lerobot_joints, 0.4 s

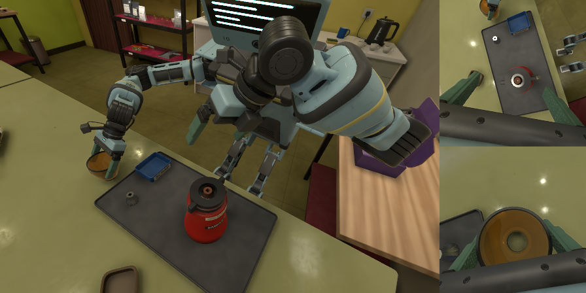R joints 106 49 -75 99 -128 73 54, 654 -285 62, 57 -4 -82, -6 -100 0, 98. L joints 145 33 -76 80 -64 95 -59, 543 121 357, 9 -41 -91, -88 39 -27, 110. Torso joints 337. Base. Camera 821 310 633, -62 -40 -67, -60 80 7
{"right_j1.pos": 106.3, "right_j2.pos": 49.4, "right_j3.pos": -74.9, "right_j4.pos": 99.2, "right_j5.pos": -127.5, "right_j6.pos": 73.1, "right_j7.pos": 54.4, "right_grip.pos": 89, "left_j1.pos": 144.7, "left_j2.pos": 32.5, "left_j3.pos": -75.9, "left_j4.pos": 80.1, "left_j5.pos": -63.7, "left_j6.pos": 95.2, "left_j7.pos": -59.2, "left_grip.pos": 100, "t1.pos": 337.1, "forward.pos": 0.0, "left.pos": 0.0, "turn_left.pos": 0.0}

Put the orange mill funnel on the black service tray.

{"right_j1.pos": 106.1, "right_j2.pos": 49.4, "right_j3.pos": -75.0, "right_j4.pos": 99.1, "right_j5.pos": -127.5, "right_j6.pos": 72.8, "right_j7.pos": 54.3, "right_grip.pos": 87, "left_j1.pos": 149.0, "left_j2.pos": 24.0, "left_j3.pos": -86.7, "left_j4.pos": 72.1, "left_j5.pos": -64.0, "left_j6.pos": 100.8, "left_j7.pos": -63.9, "left_grip.pos": 100, "t1.pos": 337.7, "forward.pos": 0.0, "left.pos": -0.1, "turn_left.pos": 0.0}
